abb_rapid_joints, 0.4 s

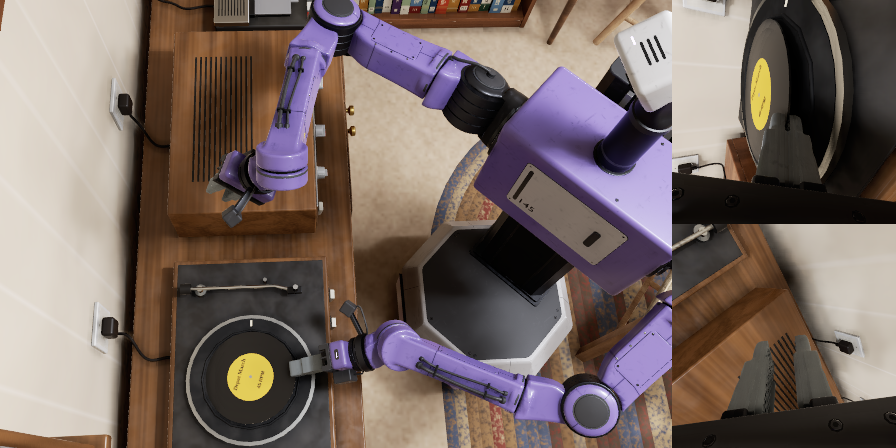R joints 115 80 80 113 16 131 -48, 494 -494 306, 25 -51 -82, 36 -74 57, 22. L joints 64 3 92 74 2 43 -39, 610 -202 101, 68 -56 -48, -37 30 -88, 2. Torso joints 704. Camera 751 -50 1416, -29 -21 -93, -67 74 4
T_ROB_R: MoveAbsJ [115.3,80.3,80.0,113.0,16.0,130.5,-48.5], vmax, fine, tool0;
T_ROB_R: g_MoveTo 22.0;
T_ROB_L: MoveAbsJ [64.4,3.2,91.7,74.0,2.4,43.0,-39.1], vmax, fine, tool0;
T_ROB_L: g_MoveTo 2.5;
Set_torso [703.9];

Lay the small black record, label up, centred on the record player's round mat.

T_ROB_R: MoveAbsJ [115.4,80.3,80.0,113.0,16.0,130.6,-48.5], vmax, fine, tool0;
T_ROB_L: MoveAbsJ [64.7,3.8,91.3,75.3,2.7,44.0,-39.5], vmax, fine, tool0;
T_ROB_L: g_MoveTo 13.5;
